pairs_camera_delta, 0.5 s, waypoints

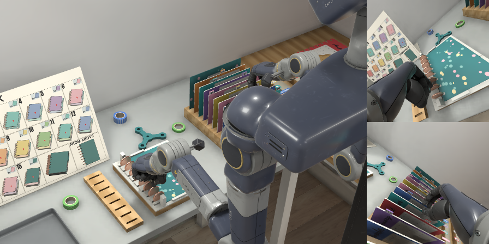R 228 -92 1845, -14 67 73, -57 -66 49, 4, tips 15 37 125, 24 56 125, 6 56 125, -10 40 66, -21 39 60. L -86 174 1677, -4 78 63, 59 53 -61, 0, tips 21 -44 80, 18 -45 124, 6 -44 75, -10 -40 66, -22 -38 60. Base. Camera 2049, 3 -78 -62

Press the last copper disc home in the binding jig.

R: position x=+0 y=+0 z=+0 thumb thumb_x=+0 thumb_y=+0 thumb_z=+0 index index_x=+0 index_y=+0 index_z=+0 middle middle_x=+0 middle_y=+0 middle_z=+0 ring ring_x=+0 ring_y=+0 ring_z=+0 little little_x=+0 little_y=+0 little_z=+0 | L: position x=+16 y=+9 z=-21 rotation rx=-0.4 ry=+0.2 rz=-0.2 thumb thumb_x=+0 thumb_y=+0 thumb_z=+0 index index_x=-1 index_y=-3 index_z=+2 middle middle_x=+0 middle_y=+0 middle_z=+0 ring ring_x=+0 ring_y=+0 ring_z=+0 little little_x=+0 little_y=-1 little_z=+0 | base forward=+0 left=+0 turn_left=+0.0
